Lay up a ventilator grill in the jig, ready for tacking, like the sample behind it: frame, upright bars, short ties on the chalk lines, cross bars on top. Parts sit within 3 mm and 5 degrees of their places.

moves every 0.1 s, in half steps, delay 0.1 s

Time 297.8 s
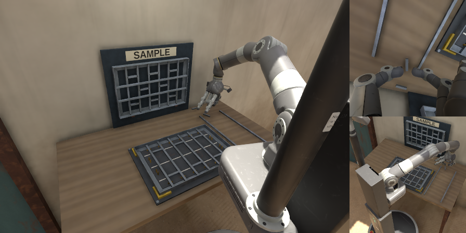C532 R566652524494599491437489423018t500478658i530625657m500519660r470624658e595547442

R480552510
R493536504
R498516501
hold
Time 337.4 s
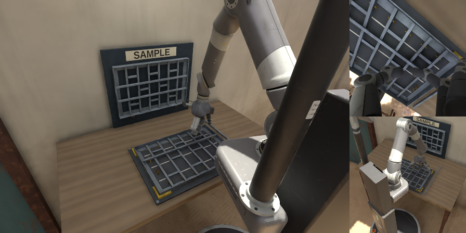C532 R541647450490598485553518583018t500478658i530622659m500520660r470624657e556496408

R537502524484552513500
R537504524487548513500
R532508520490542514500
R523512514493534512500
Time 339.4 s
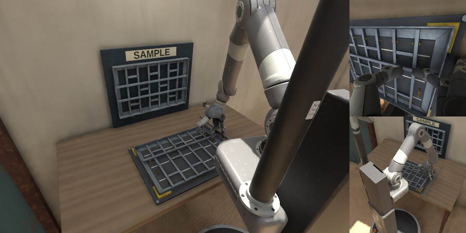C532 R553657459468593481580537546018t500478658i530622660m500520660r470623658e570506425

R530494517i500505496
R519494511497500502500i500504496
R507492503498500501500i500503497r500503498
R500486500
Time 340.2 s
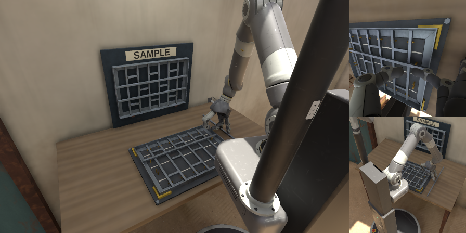C532 R558650461465592480579540546018t500478658i530625656m500520660r470626656e574503423

Ri500500501
hold
R503500501
R514500507504500495500
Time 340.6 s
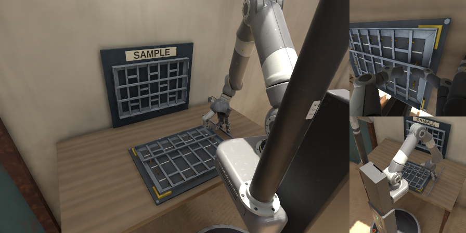C532 R558651461465592480579540546018t500478658i530625657m500520660r470625657e574503423

R531498518509500487500
R555498534514500477500
R577500546517500468500
R586506549519498464500
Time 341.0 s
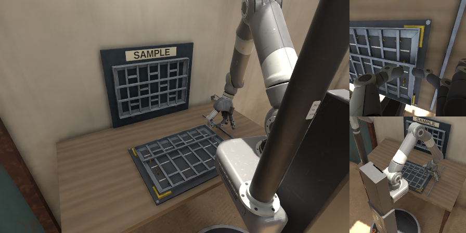C532 R570651468481597489584522549018t500478658i530624658m500520660r470625657e570502421

R584514548521498465500
R568530539518500472500
R549542528514500477500
R530542517507500486500
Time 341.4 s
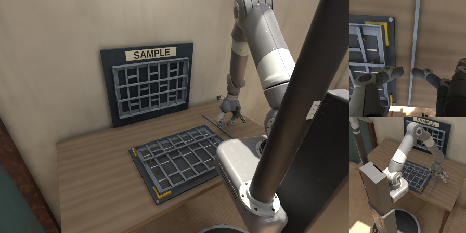C532 R586657477502600501586498550018t500478658i530624658m500520660r470625657e564506424

R512532507
R503518501503500498500
hold
hold
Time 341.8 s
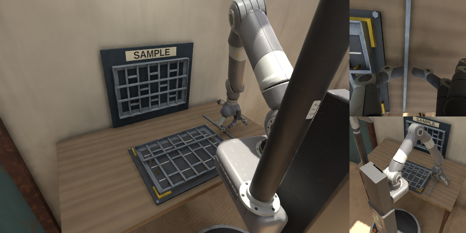C532 R587661478504600503586495550018t500478658i530624658m500520660r470625657e564509426

hold
R498516501
R498530501499498498500
R500532500
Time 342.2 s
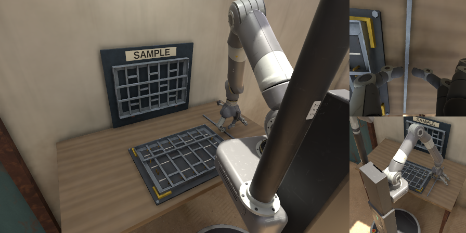C532 R587664478505600503586494551018t500478658i530624658m500520660r470625657e563512428

R499526498
R499518498
R500514500
hold
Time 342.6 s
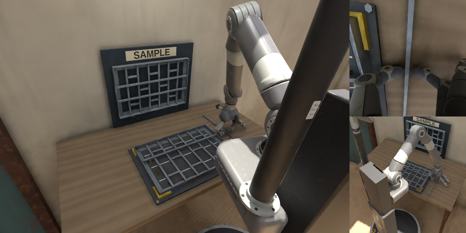C532 R587669478505600502586494551018t500479657i530624658m500520660r470625657e564515430

hold
Rt500503501m500496500
Rt500504501m500495500
Rm500495500
Rt500503501m500495500
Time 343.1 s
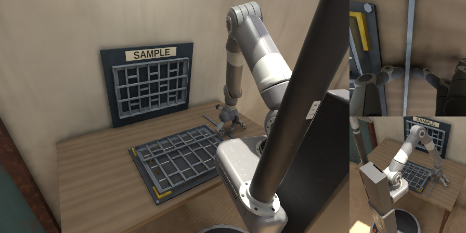C532 R587669478505600503586495551012t500481657i530624658m500516660r470625657e564514430

Rt500503501m500495500
Rt500503501m500495500
Rt500501499m500496497
Rt500506496i500498502m500487492r500496503
Rt500511492i500494505m500479485r500493506
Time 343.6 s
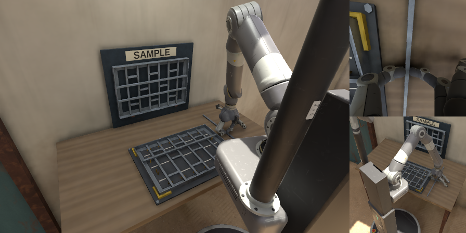C532 R587669478505600503586494551006t500483657i530624658m500512660r470625657e564515430

Rt500513492i500490508m500477485r500493506
Rt500514492i500491507m500477485r500492506
Ri500492506r500492506
Ri500492505r500492506
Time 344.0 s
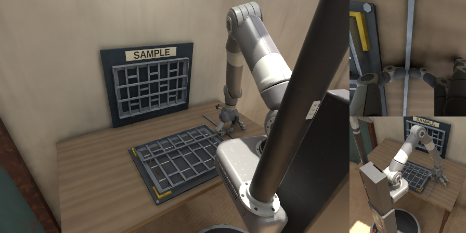C532 R587669478505600503586494551003t500484656i530614666m500511659r470616664e564515430

Ri500492505r500492505
R500502500i500492505r500492505
R499500498i500492505r500492505
R499484498i500492505r500492505
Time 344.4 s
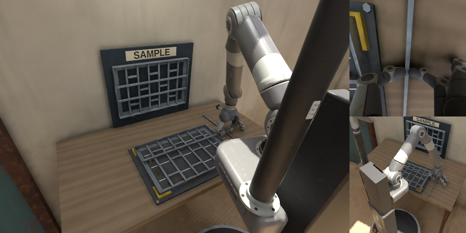C532 R587669478506600503586493551003t500484657i530610669m500511659r470610669e563514430

R494462494499504503500i500492505r500492505
R481434479499518503500i500494504r500494503
R463418457500532500500
R446440442502542496500i500498501r500497502
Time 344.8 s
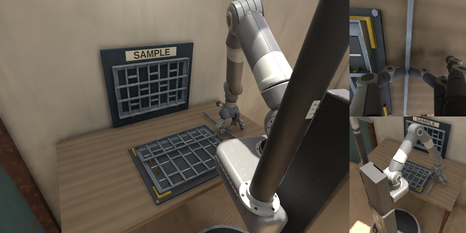C532 R584659475505600503590494543003t500484657i530602674m500511660r470601674e558505420

R435472432501550494500i500501499r500496502
R434492431500552493500
R436498430500552493500i500499500r500499500
R436500430500552496500r500499500
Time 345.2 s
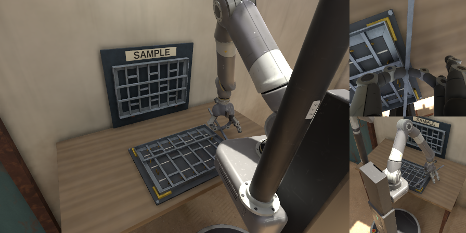C532 R570653460510599501599490506003t500484657i530602674m500511660r470597676e541503405

R436498430500554496500
R437498431498554494500i500497501r500497501
R436500430498552494500
R437500431498552494500i500497501
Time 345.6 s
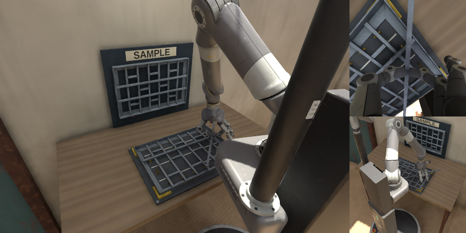C532 R556653444514599496593486465003t500484657i530598675m500511660r470595676e526506389

R437498431497552495500i500497501
R437500431496552498500
R439500432496550498500
R447504439495546496500
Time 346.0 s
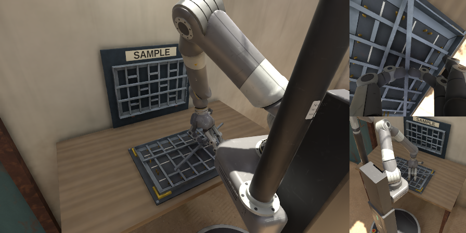C532 R541653428514598489571482432003t500484657i530595676m500511660r470594676e517509373

R453510449496540498500
R468514466499528498500
R483516480497516499500
R492510491498506501500
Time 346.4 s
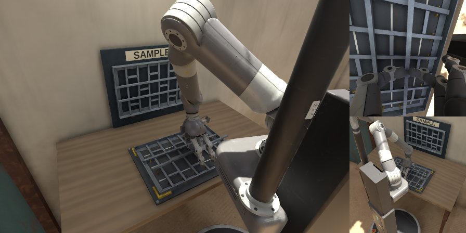C532 R532656418513598484550480416003t500484657i530594676m500511660r470594676e512513367

hold
hold
hold
R500504500
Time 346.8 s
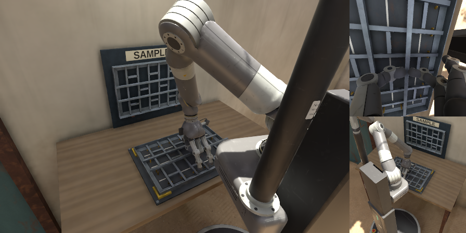C532 R532657418512598483549479415003t500484657i530594676m500511660r470594676e512513367

R500508500
R500510500
R500510500
R499508498
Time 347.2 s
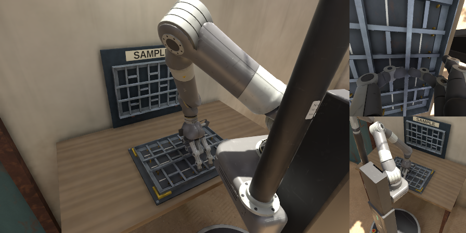C532 R532659417512598483549479415003t500484657i530594676m500511660r470594676e511515368

R496506498
R496508498498500501500
R500510500498500504500
R501508502
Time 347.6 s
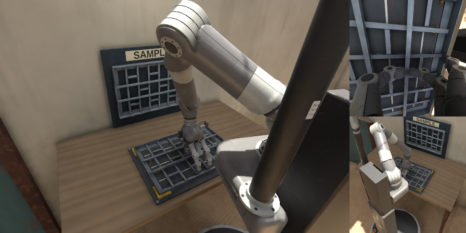C532 R531662417511598482549479416003t500484657i530594676m500511660r470594676e510517370

R503506501
R502504499
hold
hold
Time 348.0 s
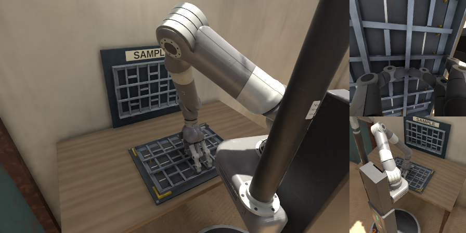C532 R531663417510598482549479415003t500484657i530594676m500511660r470594676e510517371

hold
R500500500t500507496m500488494
Rt500501500m500499500
Rt500498500m500501500
Rt500497500m500502499
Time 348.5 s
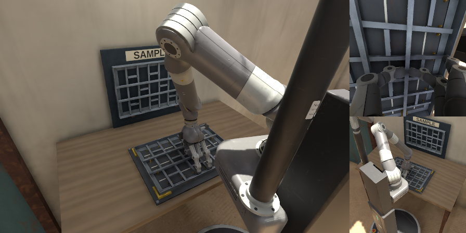C532 R531663417510598482549479415005t500484657i530594676m500512661r470594676e510517371

Rt500496500m500503499
Rt500496500
Rt500498500
Ri500514493m500503500r500514493
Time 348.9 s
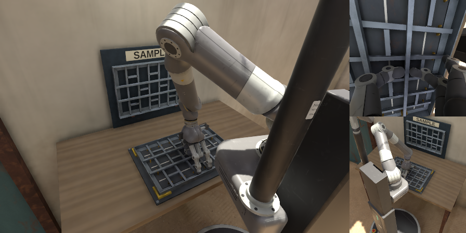C532 R531663417510598482549479415012t500480657i530594676m500515660r470594676e510517371

Ri500520489r500520489
R502500499t500501501i500522487r500517490
Ri500517488r500517488
Ri500511491r500513490
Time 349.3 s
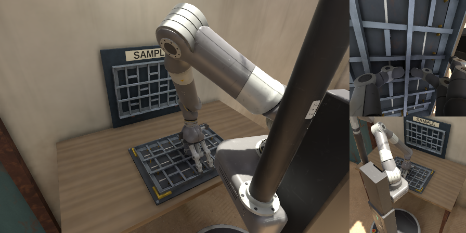C532 R531663417510598482549479415014t500480657i530614666m500517660r470611667e510517371

Ri500508494
R500490500t500492500i500505496m500508500r500507495
R500474500t500483500i500503498m500517500
R500446500t500481506m500524512
